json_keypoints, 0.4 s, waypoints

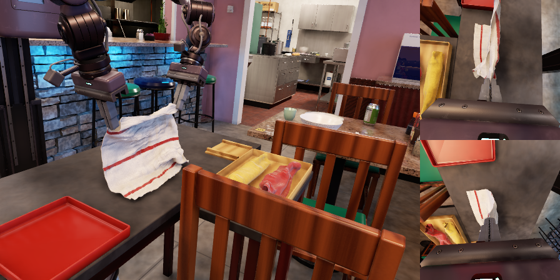R 444 -56 171, 0 31 -95, -100 -1 0, 1. L 442 195 172, 0 -43 -91, -100 0 1, 2. Base. Camera 964 -519 379, -46 82 -33, 85 51 8
{"right": {"points": [444.2, -93.3, 285.1, 454.6, -55.5, 171.1, 433.4, -55.8, 171.1]}, "left": {"points": [442.4, 246.5, 280.8, 430.9, 195.4, 172.2, 453.2, 195.5, 172.1]}, "base": [0.0, 0.0, 0.000]}

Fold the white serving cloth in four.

{"right": {"points": [411.8, -94.1, 260.5, 421.5, -56.3, 146.5, 401.5, -56.6, 146.5]}, "left": {"points": [410.2, 246.8, 255.6, 400.0, 195.7, 147.1, 420.0, 195.8, 147.0]}}
